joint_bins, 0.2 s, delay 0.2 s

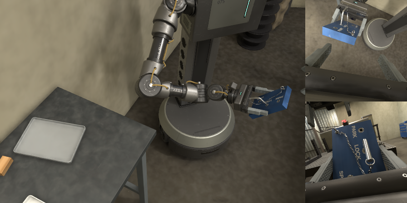R joints 55 36 -95 113 41 -14 -129, 569 -29 160, 67 71 22, 73 -68 -6, 100. L joints 122 5 -127 58 -63 72 -155, 589 72 281, -28 -39 -88, -81 59 0, 110. Torso joints 702. Camera 1132 -673 1047, -61 18 -77, 29 96 0

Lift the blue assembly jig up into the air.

129 125 126 126 129 131 127 209 127 128 129 129 128 126 129 255 129
